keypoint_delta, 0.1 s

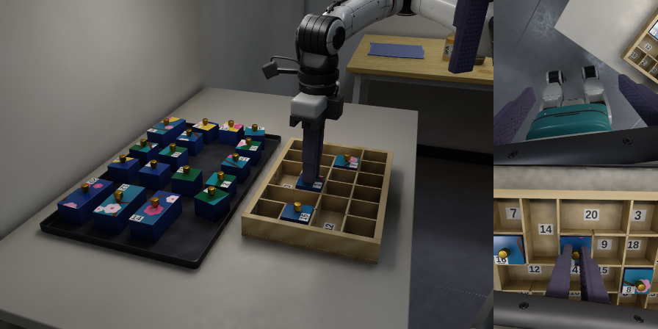R 119 417 730, 0 100 0, 45 0 89, 13. L 243 122 378, 0 100 0, -38 0 92, 128. Base. Camera 484, 0 48 88, 100 1 0

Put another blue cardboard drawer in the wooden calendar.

R500504500506500511494500489 B500500500
